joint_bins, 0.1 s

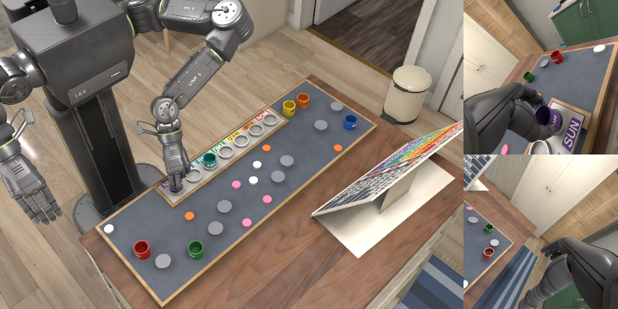R joints -7 120 25 115 101 -61 39, 472 -318 310, 0 0 -100, 100 0 0, 81, tips 13 -10 103, 18 89 104, 3 90 105, -11 90 102, -24 88 86. L joints 105 25 -117 119 51 -55 84, 463 -9 72, 0 0 -100, -89 46 0, 31, tips 13 -16 105, 21 -60 106, 6 -60 105, -8 -34 48, -18 -35 43. Torso joints 728. Camera 1142 -370 1106, -48 40 -78, 67 74 -3

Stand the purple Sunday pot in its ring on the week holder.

128 128 128 128 128 128 128 255 128 128 128 128 128 128 128 128 128 128 128 128 128 128 128 127 128 128 128 127 128 128 52 128 128 128 128 128 128 128 128 128 128 128 128 128 128 128 128
